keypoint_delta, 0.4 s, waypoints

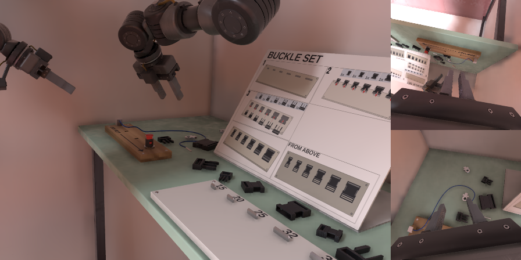R -63 154 974, 38 80 46, 82 -7 -56, 50. L -323 139 916, 77 59 24, -35 8 93, 14. Base. Camera 1064, 1 25 97, 100 -4 0

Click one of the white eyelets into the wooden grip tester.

R501579520596453503551460461 L500500500499500499499500499
